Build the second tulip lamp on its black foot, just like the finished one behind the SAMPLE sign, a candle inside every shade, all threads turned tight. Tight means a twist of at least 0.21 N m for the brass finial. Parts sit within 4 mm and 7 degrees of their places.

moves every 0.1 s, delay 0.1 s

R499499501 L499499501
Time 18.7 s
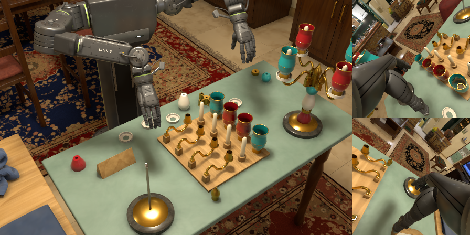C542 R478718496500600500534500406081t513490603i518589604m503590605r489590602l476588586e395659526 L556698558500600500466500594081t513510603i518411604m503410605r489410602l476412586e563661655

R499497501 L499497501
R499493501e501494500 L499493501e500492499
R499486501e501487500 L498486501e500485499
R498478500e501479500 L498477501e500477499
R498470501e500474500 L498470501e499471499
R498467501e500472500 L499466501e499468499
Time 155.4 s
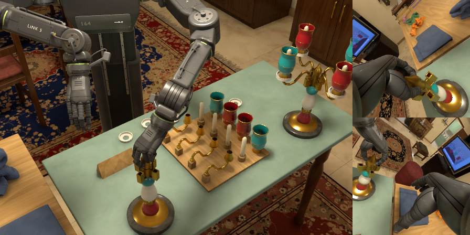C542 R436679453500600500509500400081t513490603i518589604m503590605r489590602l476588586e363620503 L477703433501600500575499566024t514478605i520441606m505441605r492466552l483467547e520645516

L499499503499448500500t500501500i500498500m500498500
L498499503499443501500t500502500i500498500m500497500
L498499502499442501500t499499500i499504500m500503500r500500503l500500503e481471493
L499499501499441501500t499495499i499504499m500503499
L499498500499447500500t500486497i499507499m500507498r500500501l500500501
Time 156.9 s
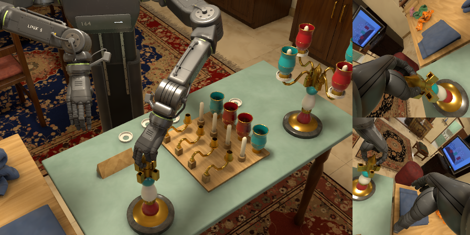C542 R436679453500600500509500400081t513490603i518589604m503590605r489590602l476588586e363620503 L477703433501600501573499568023t514477604i520440605m506442605r492467549l482467545e519646516

L499498503499461501500t499501500
L499498503500448500500t500501500i500498500m500498500
L498499503500444501500t500502500i500498500m500498500
L498499502499442501500t500496500i499502500m500502500r500500505l500500504
L498499501499441500500t501488497i499507499m499506498r500499503l500500502e475483490
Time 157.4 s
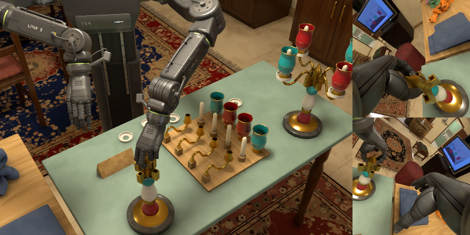C542 R436679453500600500509500400081t513490603i518589604m503590605r489590602l476588586e364620503 L477703433500600501530499595029t513479605i521438605m506439605r492467551l482467546e519633516

L499498500498446500500t502480494i498511498m499510497r500499500l500499500
L499498500498476500500t503479493i498511498m499510497
L500498500499511500500t503479493m500510497r500500498l501500498
L501498501500539500500m500509497r500500498l501500498e517509507
L501498501500552500500m500508497r500500498
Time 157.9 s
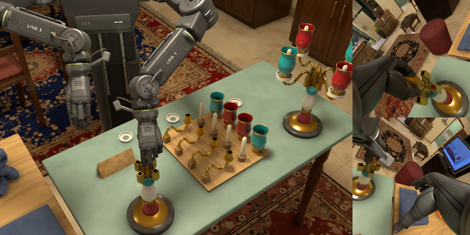C542 R436679453500600500509500400081t513490603i518589604m503590605r489590602l476588586e364620503 L477703433500600500493500600023t512477604i520441606m505442605r492466552l482466547e517633515

L501498501499557500500t502480493r499500498l500500498
L500498501499558500500t501481494r499500498l500500498
L500498501499559501500t501482494i499509497m501507497r500500498
L499498501499553502500t500487496i500507498m501505498
L499498501499524502500t500495499i500502500m500502500r500500501
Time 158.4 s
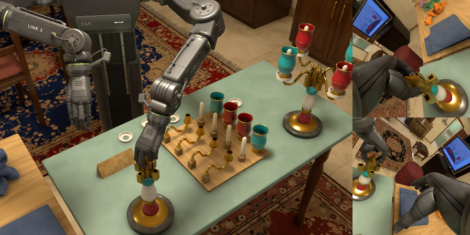C542 R436679453500600500509500400081t513490603i518589604m503590605r489590602l476588586e363620503 L477703433502600501564498577023t514477604i520440605m505442605r492466549l482466544e520645516

L499498502499489502500t499500500i500500501m499500500l500500501e503493501
L499498503499461500500t500501500i499499500m499499500
L499498503499448500500t500501500i499498500m500498500
L498499503499444501500t501502500i499497500m500497500
L498499502499442501500t500498500i500502500m501503500r500500506l500501505
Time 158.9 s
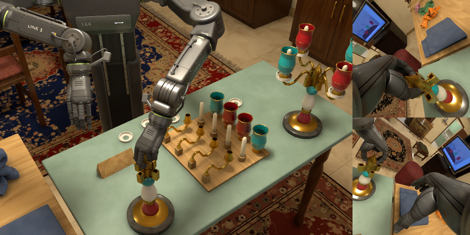C542 R436679453500600500509500400081t513490603i518589604m503590605r489590602l476588586e363620503 L477703433501600501545499590027t513479605i519438606m504440605r492466550l482466545e521636517

L499499501499441501500t500494499i500504499m501502500e476483490
L499498500499446500500t500486496i500509498m501506498r500500503l500500502
L499498501499476500500t502480493i499511497m500509496r500500498l501499498
L500498501499511499500t503479493m499510497
L500498501499539500500t504478493
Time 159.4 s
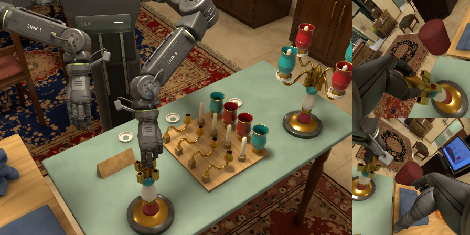C542 R436679453500600500509500400081t513490603i518589604m503590605r489590602l476588586e364620503 L477703433500600500484499599023t511477604i520441605m505442605r492466553l482467547e515632515

L501498501499552500500t504479493r500500498l500500498
L501498501499557500500t503482494i499508498m501507497r500500498
L500498501499558500500t503481494i499510498m501508497r500500498l500500498
L499498500499558501500t502480493i499511498r500500498l500500498
L499498501499556501500m500509497r500500498
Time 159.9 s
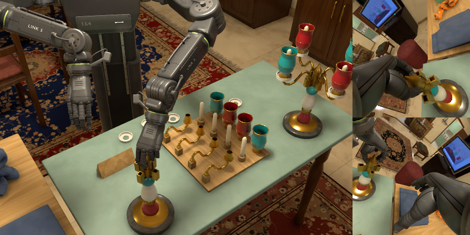C542 R436679453500600500509500400081t513490603i518589604m503590605r489590602l476588586e363620503 L477703433501600501551498586023t514476604i519440605m505442605r492466550l482466545e521642517

L499498502499542502500r500499498l500499499
hold
L498498503499511501500
Lt501481493m500508497r500499499l500499499
hold
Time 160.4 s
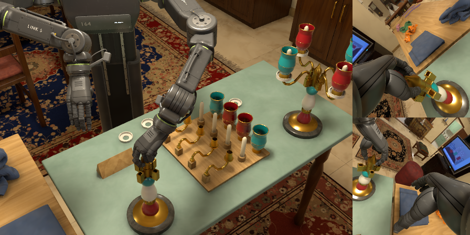C542 R436679453500600500509500400081t513490603i518589604m503590605r489590602l476588586e363620503 L477703432500600500583500556023t514476604i520440606m505442605r492466548l482465543e517649515

hold
Lt501482494i499510497m500508497r499499499
L498498503500490499500t501491498i500505499m500504499e504492502
L498498502500473499500t501500500i500500501m500501500r500501500
L499498502500457499500t500501500i500499500m500499500r501501501
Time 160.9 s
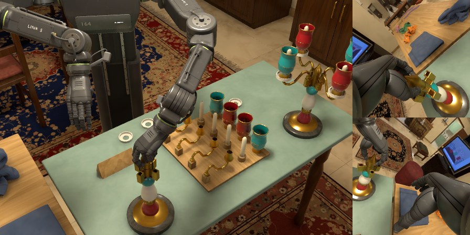C542 R436679453500600500509500400081t513490603i518589604m503590605r489590602l476588586e363620503 L477703433500600500578500563025t513478604i520440606m505442605r491465547l482465543e519647516

L499498502499447500500t501501500i500498500m500498500
L499499502499443501500t501501500i500497500m500497500
L498499502499442501500t501502500i500497500e484461495
L498499502499442501500t500499500i500504500m500502500r499501508l501503507
L498499501499441500500t500491498i500507499m500505499r499501507
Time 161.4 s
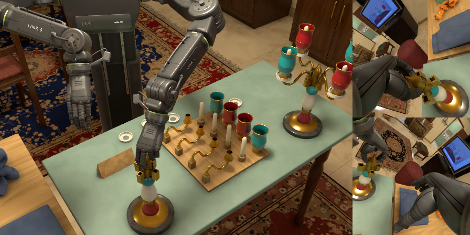C542 R436679453500600500509500400081t513490603i518589604m503590605r489590602l476588586e364620503 L477703433500600501522499597030t513480605i520436606m505439605r492465548l482465543e518633516

L499498500498460500500t501483496i499510498m500508498r499500503l500501504e480497491
L499498500498494499500t502478493i499510497m500509497r500500498l500499498
L500498501499526499500l501500498
L501499501500547499500t504478493i499509498m500509497r500500498l501499498
L501498500500555500500r500500498l500500498
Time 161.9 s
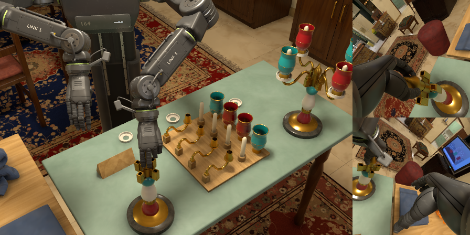C542 R436679453500600500509500400081t513490603i518589604m503590605r489590602l476588586e364620503 L476703433500600501499499600023t512477604i520441605m505442605r492466552l483467547e518633515

L500498500499558501500t503479493r500500498
L500498500499559501500t502480493r500500498l500500498
L500498500499559501500
Lt500489498i499505499m500504499
L499498501498507502500t499500500i500501500m500499500r500500501l500500501
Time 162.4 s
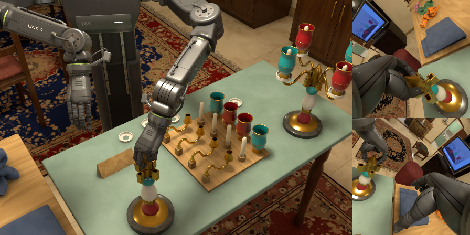C542 R436679453500600500509500400081t513490603i518589604m503590605r489590602l476588586e363620503 L477703433502600501569498572023t515477604i520441605m505442605r492466549l482466544e519646516

L499498502499474501500t499501500i500499500e508482503
L499499503499453501500t499501500i500498500m500498500
L499499503500445501500t499501500i500497500m500497500
L498499503499442501500e484461494
L498499502499441501500t499498500i500504500m500502500r500500505l500501505
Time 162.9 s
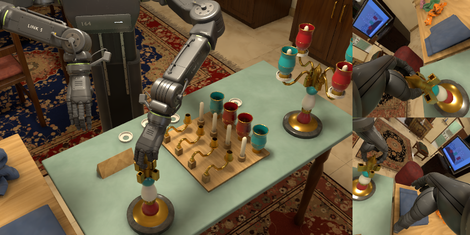C542 R436679453500600500509500400081t513490603i518589604m503590605r489590602l476588586e364620503 L477703433501600501538499593029t513480605i520438606m505440605r492466550l482466545e520636516

L498498501499441500500t500490498i499506499m500505499l500501504
L499498500t499497499i500503499m500501500l500500504
L500498500499494499500t501495499i499502500m500501500e492497497
L500498501499526499500t503487497i499506499m500505499r500500499l501500499
L501498501499547500500t504479494i499509498m500509497r500500497l501500498
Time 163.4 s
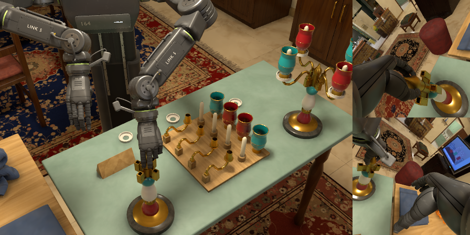C542 R436679453500600500509500400081t513490603i518589604m503590605r489590602l476588586e364620503 L476703433500600501488499599026t511479605i520441605m505441605r492466555l482467550e515631514

L501498501499555500500t503477493i499510498m500509497
L501498500499558501500i499511497m500509497l501500498
L500498500499559501500r500500498l500500498
L500498500499559501500t501480493r500500498
Lt500490497i499505499m500504499r500500499
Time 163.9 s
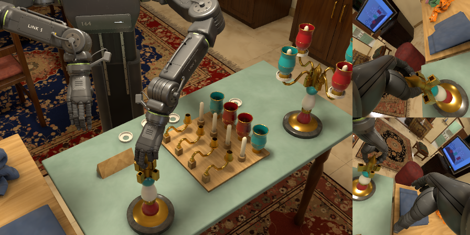C542 R436679453500600500509500400081t513490603i518589604m503590605r489590602l476588586e363620503 L477703433502600501558498582023t514477605i520441605m505442605r492466551l482467546e520643516

L499498502499506502500t499500500i499500500m500499500r500500501l500500501
Re501502499 L499498502499473501500t499500500i500499500m500498500e507480503
L499498503500453501500t499501500i500498500m500498500
L499499503500445501500t500501500i500497500m500497500
L498499503499443501500t500502500i500497500m500497500
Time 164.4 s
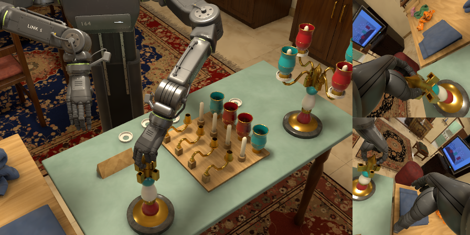C542 R436679453500600500509500400081t513490603i518589604m503590605r489590602l476588586e363620503 L477703432501600501551499586028t513480605i520439605m505441605r492467552l482467547e521637517

L498499502499442501500t499498499i500503500m500502500r500500503l500500503e478475492
L499499501499441500500t500489498i499506499m500505499l500500502
L499498500498459500500t499496500i500502500m500502500l500500502
L499498501499493500500t500499500i500501500
L500499501499526500500t502491498i500505499m500504499
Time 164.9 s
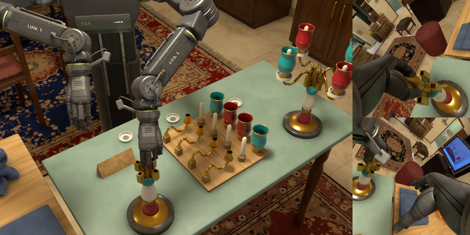C542 R436679453500600500509500400081t513490603i518589604m503590605r489590602l476588586e363620503 L476703433499600500484500599026t511479605i520440605m505441605r492467555l482467549e514631514

L501499501500547500500t504482495i499509498m500507498r500500498l501500498
L501499501499555500500t503478493i499511497m500509497
L500498501499558500500t502480493r500500497
L500499500499558500500t501480493i498512497m500510497l500500498
L500498500499559501500r500500498
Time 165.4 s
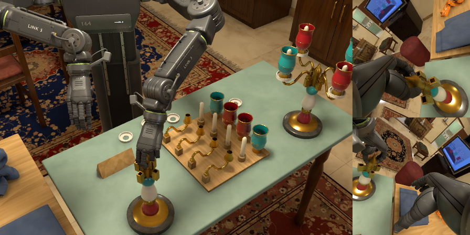C542 R436679453500600500509500400081t513490603i518589604m503590605r489590602l476588586e363620503 L477703433501600501551498586023t514477604i520441605m505442605r492467552l483467547e521640517

Lt500489498i499506499m500505499r500500499
L499499502499507502500t499500500i501500500m500499500r500500501l500500501e498504500
L499499502499474501500t499500500i501499500m500498500
L499499503500453500500t499500500i500498500m500497500
L499499503500444501500t500501500i500497500m500497500
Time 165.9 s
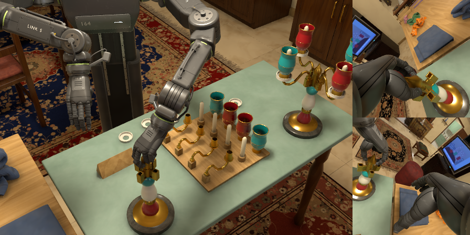C542 R436679453500600500509500400081t513490603i518589604m503590605r489590602l476588586e363620503 L477703432501600500564499577026t514480605i521440605m505441605r492467552l482467547e521641517

L498499503499442501500
L498499502499441501500t499497499i499501500m500501500r500500503l500500503e478475492
L499498501499441500500t500489497i498506499m500505499r500499502l500500502
L500497500498460500500t499497500i499503500m500502500r500499502l500500502
L500498500498494499500t500498500i500501500
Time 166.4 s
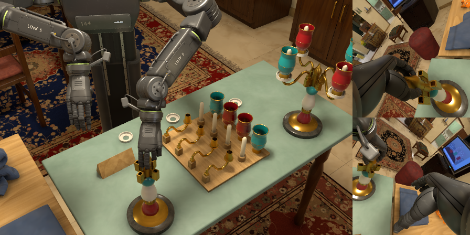C542 R436679453500600500509500400081t513490603i518589604m503590605r489590602l476588586e363620503 L477703433499600501491499600025t512478604i520440605m506441605r492466555l482467550e514631514

L500498501499526499500t502490498i500504499m500504499r500500499l500500499
L500499501500547500500t503481494i499508498m499508497r500500497l501500498
L501499501500555500500t502478493i499510498m499509497
L501498500499558501500i499511497m500510497l501500498
L500498500499559501500r500500498l500500498
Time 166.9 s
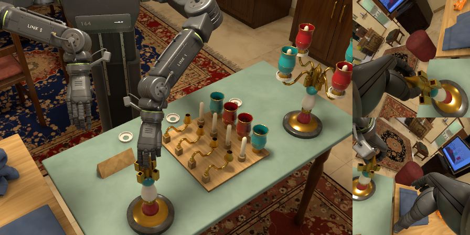C542 R436679453500600500509500400081t513490603i518589604m503590605r489590602l476588586e363620503 L477703433501600501529498596023t513477604i520441605m505442605r492466553l483467548e521637516

L500498500499559501500t500480493m500509497r500500498
L499498501499550502500r500500498l500500498
L499498502499533502500
L499498502499517502500m500507497r499500498l500499498
Lt499480494i498509498r499500498
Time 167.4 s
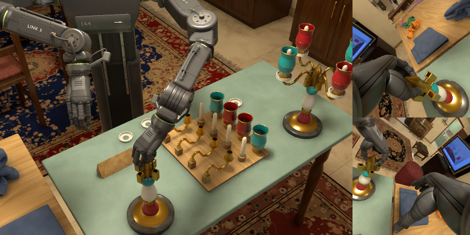C542 R436679453500600500509500400081t513490603i518589604m503590605r489590602l476588586e363620503 L477703432501600500581499558023t514478604i521442605m505443605r492466550l482467545e517649515

hold
Lt498481494r500499499l500499499
Lt498482494r500499499l500499499
L499498502500497500500t498487496i499508498m500506498
L499498502500482500500t500495499i500502499m500502499e510490504
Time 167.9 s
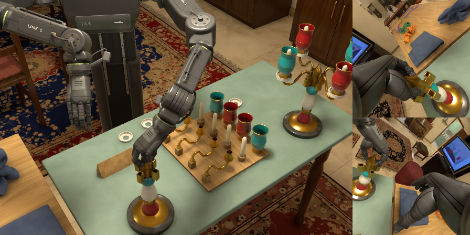C542 R436679453500600500509500400081t513490603i518589604m503590605r489590602l476588586e363620503 L477703433500600500583500555023t513477604i520441605m505442605r492465548l482465543e517649515

L500498502500465500500t501500500i500499500m500499500r500501501l500501501
L500499502500451500500t501501500i500498500
L499499503499445500500t501501500i500498500m500498500e502458501
L498499503499443501500t501502500i500498500m500497500
L498499503499442501500t500499500i500503500m500502500r500500507l501501506
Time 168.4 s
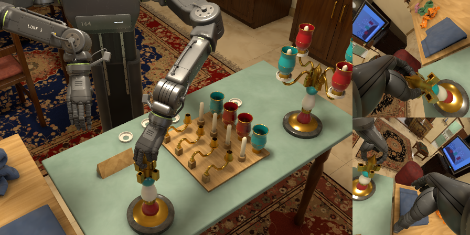C542 R436679453500600500509500400081t513490603i518589604m503590605r489590602l476588586e363620503 L477703433501600501545499589028t513480605i520439605m505441605r492466549l481466544e521636516

L499499502499441501500i500504501m500504501
L499499501499446500500t499499500i500505500
L500499501499476500500t500496499i499501499m500501499
L500499501499510500500t501487497i499504499m500504498r500500499l500500499
L501499502499538500500t503481494i499506498m500507496r500500497l500500498e517509506
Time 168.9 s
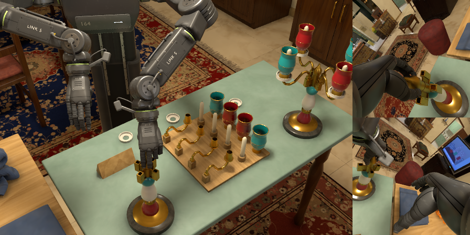C542 R436679453500600500509500400081t513490603i518589604m503590605r489590602l476588586e363620503 L476703433500600500485500599026t512480605i520441605m505441605r492466556l482467550e515631514

L501498501499552500500t502484496m500506498l501500498
L501498501499557500500t501483495i499508498m500508497r500500498l501500498
L500498500499559500500t500483495i498510498m500509497r500500498l501500498
L500498500499559501500t500482494m500510497r500500498
L500498500499554502500t500486496i499508499m500507498
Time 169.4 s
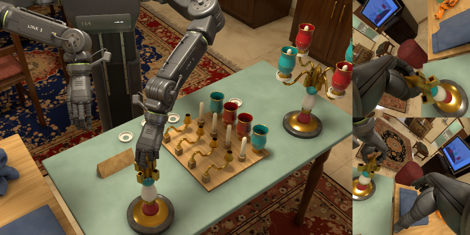C542 R436679453500600500509500400081t513490603i518589604m503590605r489590602l476588586e363620503 L477703433502600501551498586023t514477604i520441605m505442605r492466552l483467547e521641516

L500498501499524502500t500495499i500502500m500502500r500500501
L500498502499490502500t499500500i500499500m500499500l500500501e503493501
L499498502499462501500t499501500i500498500m500498500
L499498503499448501500t499501500i500498500m500497500
L498499503499443501500i500498500
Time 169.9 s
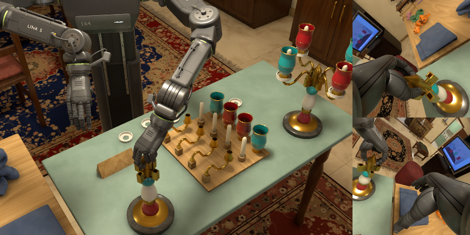C542 R436679453500600500509500400081t513490603i518589604m503590605r489590602l476588586e363620503 L477703432501600500558499582027t514479605i520439606m505440605r492466552l482467547e521639517

L498499503499442501500t499499500i500504500m500503500r500500503l500500503e482473493
L498499501499441501500t499496499i500503499m500502499
L499498500499447500500t500488497i499507498m500506498r500500501l500500501
L500498500499476500500t502481494i499509498m499509497r500500497l500500498
L500498501499510500500t503479493i499509498m499509497r500500497l501500498e504504501
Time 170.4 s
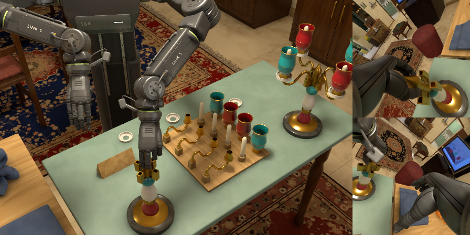C542 R436679453500600500509500400081t513490603i518589604m503590605r489590602l476588586e363620503 L477703433500600501487499599024t512478604i520441605m505442605r492466555l482467550e514631514

L500498501500538500500i499509498l501500498
L501498501500552500500t503479493r500500498l501500498
L501498501499557500500r500500498
L500498501499558500500i498510498r500500498l500500498
L500498500499559501500
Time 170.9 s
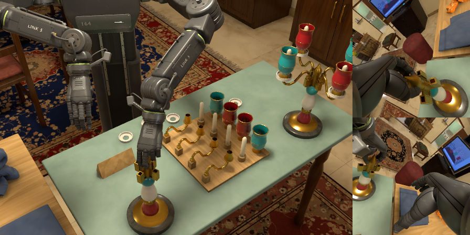C542 R436679453500600500509500400081t513490603i518589604m503590605r489590602l476588586e363620503 L477703433501600501537498593023t513477604i520441605m504442604r492467551l483467546e521638517

L500498501499553501500t501485495i499508498m501506498r500500498
L499498501499521502500t499495499i500503500m500502500r500499500e493515497
L499498502499484502500t499500500i501500500m500499500r500500501l500500501
L499498503499455501500t499501500i500499500m499498500
L499499503500443501500t499500500i499500500m500499500r500500503l500500502
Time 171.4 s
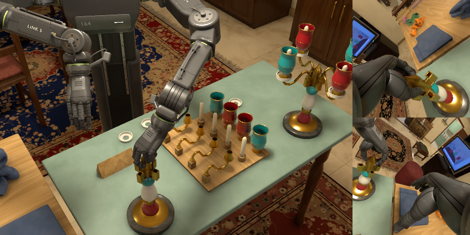C542 R436679453500600500509500400081t513490603i518589604m503590605r489590602l476588586e363620503 L477703432501600500566499575026t514479605i521440606m505442605r492466550l482467546e521642517

L498499503499438501500t500491498i499506499m501504499r500500504l500500503e487465496
L497499502499434501500t501483496i499510498m501508498r499499501l500499501
L498498501498457501500t502478493i499513497m500511497r500499498l500499499
L499498501498497501500
L500498501499534501500t504479493i498511497r500500498l501500498
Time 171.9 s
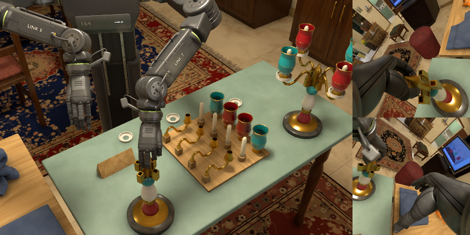C542 R436679453500600500509500400081t513490603i518589604m503590605r489590602l476588586e364620503 L477703433500600500498500600023t511477604i521441605m505442605r492466552l482466547e517632515

L500498501500554500500t505479493r500500498l501499498
L500498500499561500500t504486496i499507498m500506498r500500498
L500498500499564500500t503484495i499509498m500507497r500500498l500500498
L499498501499560501500t502482494i499510497m500508497r500499498l500500498
L499498502499544502500t501481494i499511497
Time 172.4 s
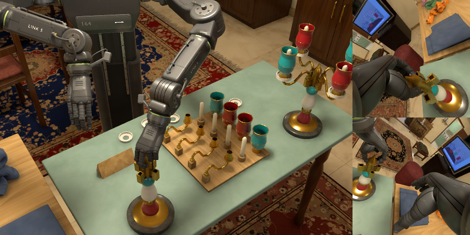C542 R436679453500600500509500400081t513490603i518589604m503590605r489590602l476588586e363620503 L477703432502600501563498578023t514477604i520440605m505443605r492466549l482466544e520645516

Ll500499499
Lt501480493r499499499
hold
L498498503499501500500
hold
